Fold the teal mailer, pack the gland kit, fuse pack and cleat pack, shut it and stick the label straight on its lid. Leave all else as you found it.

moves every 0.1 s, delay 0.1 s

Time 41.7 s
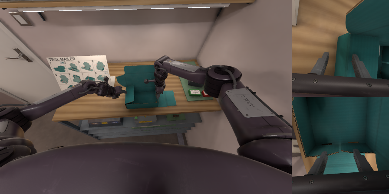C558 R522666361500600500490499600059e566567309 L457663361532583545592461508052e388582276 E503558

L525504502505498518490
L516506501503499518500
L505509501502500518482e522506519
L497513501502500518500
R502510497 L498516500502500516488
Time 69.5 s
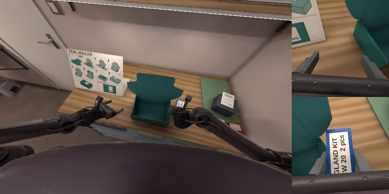C558 R549644320524578557593498464054e610602244 L452651329542564564583502444095e371559253 E503558

R452505509494488503500e457528509
R460504509496490503500e463520510
R477501505498494502500e478511506
Re492504502
hold
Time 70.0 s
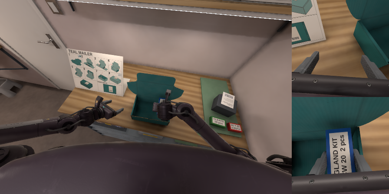C558 R526647324510585552598499482054e590616247 L452651329542564564583502444095e372559252 E503558

hold
hold
hold
R500500500
R501500500
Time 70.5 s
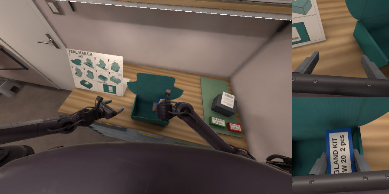C558 R526647325509585552598500482054e589616247 L452651329542564564583502444095e372559252 E503558

hold
hold
hold
hold
R500511499
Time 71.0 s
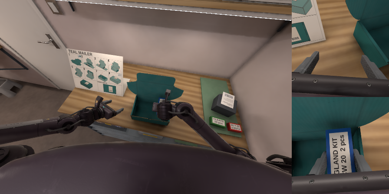C558 R526647325509585552598500482054e590616247 L452651329542564564583502444095e372559252 E503558

R500523499
R501532499
R501536499500499501500
R502532499
R502525498
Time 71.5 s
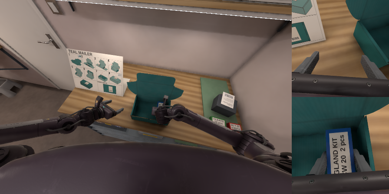C558 R526662325510585553599500483054e600605261 L452651329542564564583502444095e372559252 E503558

R501516497
R501510498500500500510
R500505499500500500506
hold
R501502499
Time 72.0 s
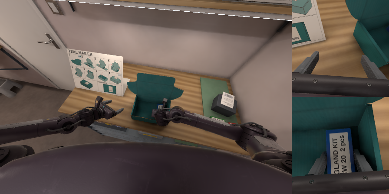C558 R526669325510585552599499483064e602601268 L452651329542564564583502444095e372559253 E503558

R501500499
R500490499
R499476499501500501500
R498461498
R499454496501501500511
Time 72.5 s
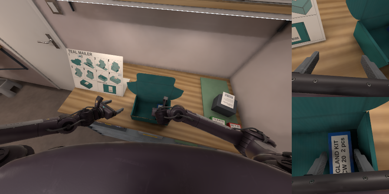C558 R526662324509585552599500483060e601604263 L452651329542564564583502444095e371559252 E503558

R507458496502506500500
R514468496503513500500
R522476496504517499500
R529481495504519499500
R538486493504518499500
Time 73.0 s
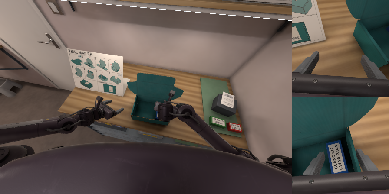C558 R532644323519583553593501464071e592615246 L452651329542564564583502444095e372559253 E503558

R546491491505518499500
R550495489505517500500
R553499488504516500500
R554502488503516500500
R553503489503515500500
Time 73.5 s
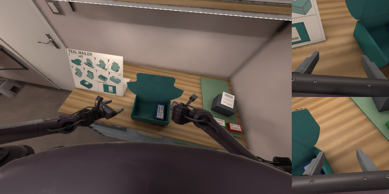C558 R558641318536579550577505436071e604608236 L452651329542564564583502444095e371559253 E503558

R553504488504514499500
R552505488504514499500
R551506488502515501500
R549506488500516503500
R545506488498516504500
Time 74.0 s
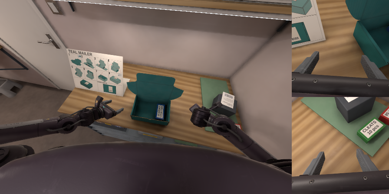C558 R586644312548577542556509418071e616594222 L452651329542564564583502444095e371559252 E503558

R543506488497516505500
R542507488497517506500
R540507488497517506500e447534490
R538506489496516506500
R537506489496516506500
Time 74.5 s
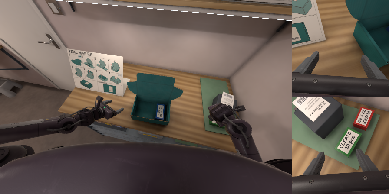C558 R610647307550584522527509404071e594608206 L452651329542564564583502444095e371560253 E503558

R536507489497517506500
R535506489497517506500
R534506490496516506500
R533506491496516506500
R530505492497515505500
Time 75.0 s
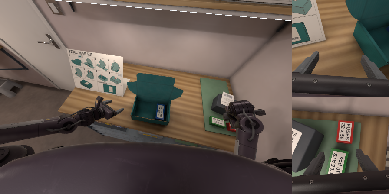C558 R630651301543590501495503400071e576619217 L452651329542564564583502444095e371559253 E503558

R525504492498513505500
R515502495499507503500
hold
hold
hold
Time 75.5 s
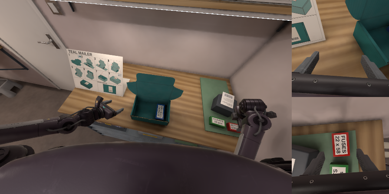C558 R639653298536593492480500402071e576621226 L452651329542564564583502444095e371559253 E503558

R500499499
R500499499500501500500
R502505498
R507519497
R512529495
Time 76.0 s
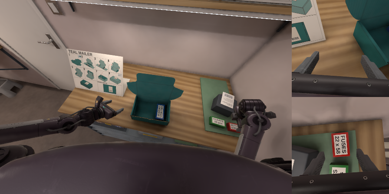C558 R639655298537593492479500402071e577621226 L452651329542564564583502444095e371559253 E503558

R513531495
R511527497501500500490
R507517498
R503508498500500500500
R501503499
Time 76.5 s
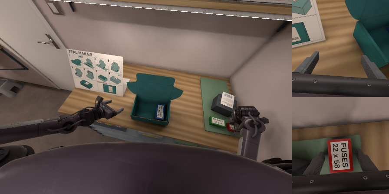C558 R645668297537593492479500402066e581619223 L452651329542564564583502444095e371559253 E503558

hold
R499499499
R499499499500500500476
hold
hold
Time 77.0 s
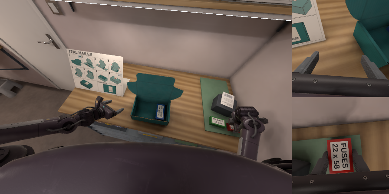C558 R645669297537593492479500402050e581619223 L452651329542564564583502444095e371559253 E503558

hold
R500497499
R500492499
R500482499
R500469499
R499460500501497499500
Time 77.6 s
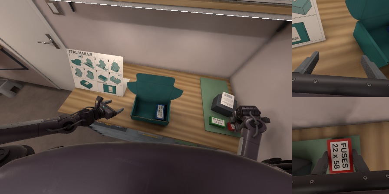C558 R645665297537593492479500402049e580619223 L452651329542564564583502444095e371559253 E503558

R496458502502491497500
R490462504502485496500e486505503
R479468504502483495500e482505498
R468474504502483495500e480503490
R458481504502484496500e482499480
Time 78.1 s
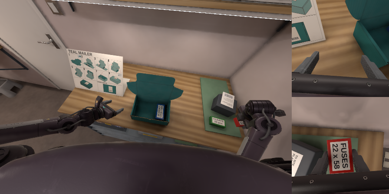C558 R640645299542591503499504400049e572622225 L452651329542564564583502444095e371559253 E503558

R451488505502485496500e488496473
R449494505502487497500e498492469
R449497506502488497500e511489470
R449500506502488497500
R448502507502488498500
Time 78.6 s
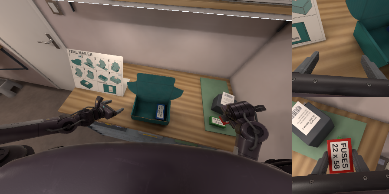C558 R614638302547587518526506404049e570618210 L452651329542564564583502444095e372559253 E503558

R448503508502489498500
R448504508502489498500
R448505508502489498500e537490520
R448505509501489498500e527497531
R448506511500489498500e517503538
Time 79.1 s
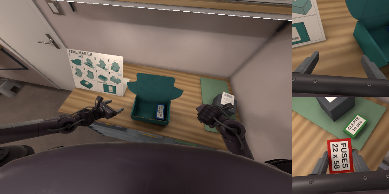C558 R585640306546583532547508412049e592610209 L452651329542564564583502444095e371559253 E503558

R449506512500487499500e503510538
R449506514498485500500e488516534
R449506516495484502500e476518530
R450506518494483502500e471517528
R451505519495483502500e470515527
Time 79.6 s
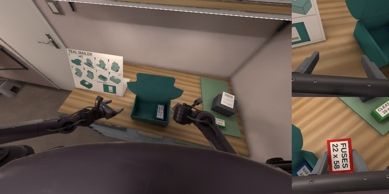C558 R556643313538584540568504427049e591615228 L452651329542564564583502444095e371559253 E503558

R454505520495483502500e469513525
R456505520495482502500e468510524
R458504521495482502500e468508524
R459503522495482502500e468505524
R460503522495483502500e468503524
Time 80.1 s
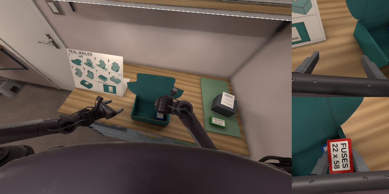C558 R531646325522589541588500453049e574622242 L452651329542564564583502444095e372559252 E503558

R463503522496484502500e470500524
R466503520496484502500
R474502515497487502500
R487500507
R499499501500499500500
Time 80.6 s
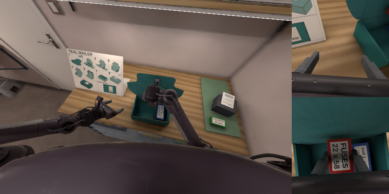C558 R511648336507593537598500481049e559622253 L452651329542564564583502444095e372559252 E503558

R502499498
hold
hold
R501511498
R501523497
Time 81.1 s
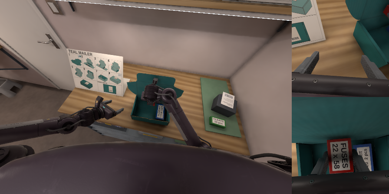C558 R510648337507593537598500482049e559622254 L452651329542564564583502444095e372559252 E503558

R501532497
R501536498
R502533498
R502525498500499501500
R500516498
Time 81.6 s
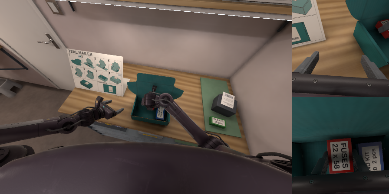C558 R510665336507593537598499482049e572618260 L452651329542564564583502444095e372559252 E503558

R500509499500500501510
R501504499500500500507
hold
hold
hold
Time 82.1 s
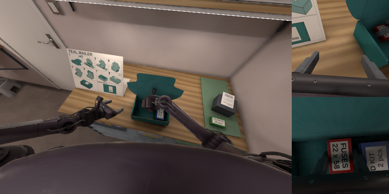C558 R510670336507593537598500483049e575617262 L452651329542564564583502444095e372559252 E503558

hold
R501498499
R500487499
R499474498
R499460496
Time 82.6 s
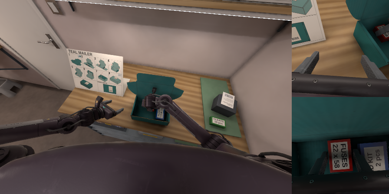C558 R510666336507593537598500483056e574618261 L452651329542564564583502444095e372559252 E503558

R501452496501502500521
R506460496502508500500e474506489
R511472497504514499500e489502497
R517479495505517499500e502500500
R522482492505518499500e509500497
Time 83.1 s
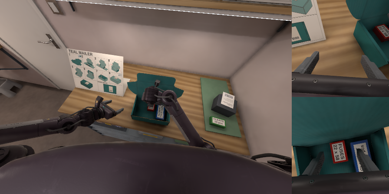C558 R513647335512591539595501469077e562622253 L452651329542564564583502444095e372559253 E503558

R528487486505518499500e515500492
R533491481506518499500e521500487
R537495478506517499500
R541498477505517499500
R546501476505518499500
